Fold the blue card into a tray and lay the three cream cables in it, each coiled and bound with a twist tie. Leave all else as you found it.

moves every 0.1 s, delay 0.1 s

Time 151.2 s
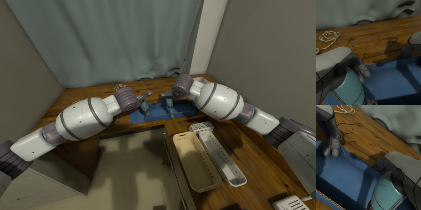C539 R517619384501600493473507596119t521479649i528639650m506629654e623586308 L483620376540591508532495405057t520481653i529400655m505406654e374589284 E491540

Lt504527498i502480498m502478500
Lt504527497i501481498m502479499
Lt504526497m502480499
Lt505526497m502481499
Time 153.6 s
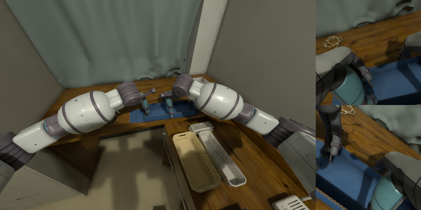C539 R517619384501600494473506596119t522483651i529636651m506629654e622586308 L482615376530595506531496405042t521472653i530412655m505406656e375584289 E491540

Lm500505499
R499501500 Lm500504499
hold
L500500500
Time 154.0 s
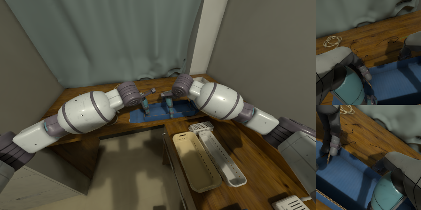C540 R517619384501600494474507596119t522483650i529636651m506629654e623586307 L482616376530595506531496405040t521472653i530412655m505411655e375584289 E491540

hold
Rt500519505i500490503m500496500 L497496500499500502500
R499503500t501534507i500482506m500491501 L491489499499500506500
R499503501500498499500t501536507i500482506m500491501 L488484498498500509500
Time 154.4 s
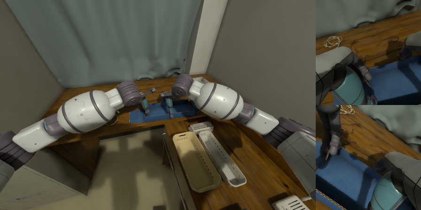C539 R517619384501600494473507596119t522484651i529634652m506627654e623586308 L481614376528596506532496405039t521472653i530412655m506412654e375584289 E491540

R498504501 L487484498498500510500m500499501
R497505503t501536506i500480506 L485488499497499510500
R496505504500499500500t501537506i500480506m500491501 L481494500498499508500
R496505506t502538506i500480506 L478498501498499507500e492488498
